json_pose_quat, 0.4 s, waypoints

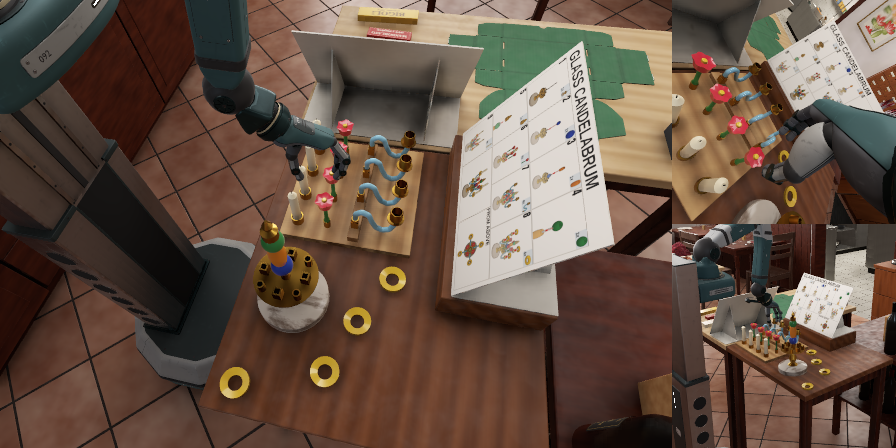R 464 74 200, 5 -13 -99, 94 34 0, 54, tips 15 12 124, 21 81 125, 4 81 125. Base. Camera 626 -380 799, -15 50 -86, 98 21 -5
{"arm": {"position": [0.464, 0.074, 0.200], "rotation": [0.059, 0.572, 0.817, -0.040], "gripper": 0.054, "thumb": [0.015, 0.012, 0.124], "index": [0.021, 0.081, 0.125], "middle": [0.004, 0.081, 0.125]}, "base": [0.000, 0.000, 0.000]}

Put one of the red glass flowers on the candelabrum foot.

{"arm": {"position": [0.471, 0.141, 0.146], "rotation": [0.077, 0.488, 0.869, -0.044], "thumb": [0.016, 0.012, 0.124], "index": [0.022, 0.081, 0.125]}}
